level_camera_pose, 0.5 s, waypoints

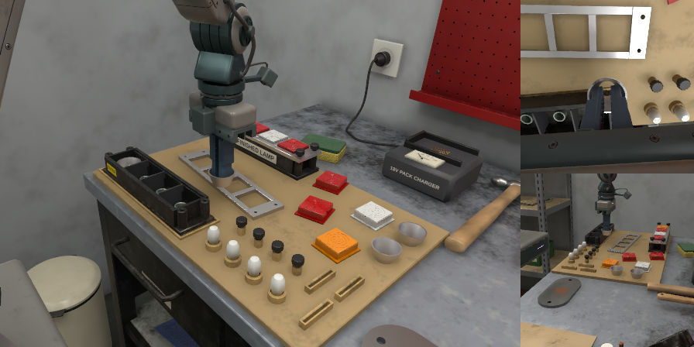R -47 324 605, 1 100 0, 68 0 -73, 8. Base. Camera 415, 2 48 88, 100 -5 0
R488581401501600500568500427008 B500500500

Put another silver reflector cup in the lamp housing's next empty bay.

R461581413501600500568500427010
